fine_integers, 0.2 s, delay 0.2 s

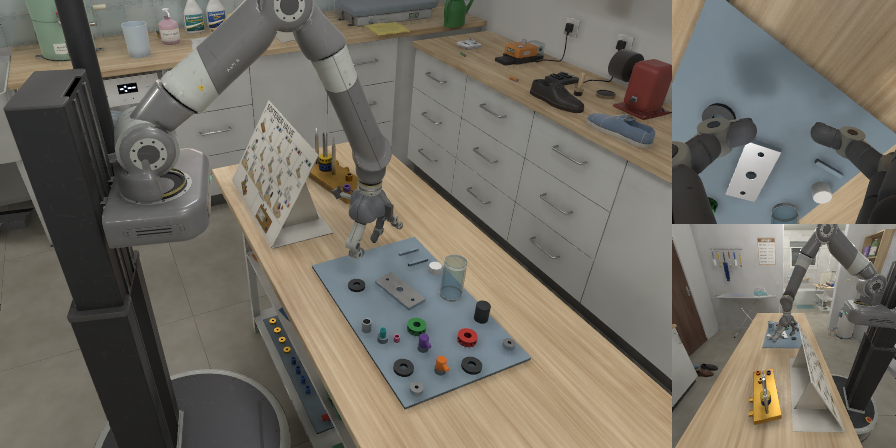R 542 66 71, 0 2 -100, 68 73 1, 52, tips 0 -39 161, 30 124 157, 0 36 163, -30 121 160. Base. Camera 268 -1061 936, 14 81 -57, 99 -17 0
54175,6617,7117,-11462,-29144,-276,5170,0,-3854,16064,3034,12448,15724,0,3645,16316,-3034,12095,16032,0,0,0

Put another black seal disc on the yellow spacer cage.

50030,-962,5387,-11044,-29465,-66,5205,0,-3901,16008,3034,12449,15744,0,3664,16351,-3034,12536,15601,2,1,-3
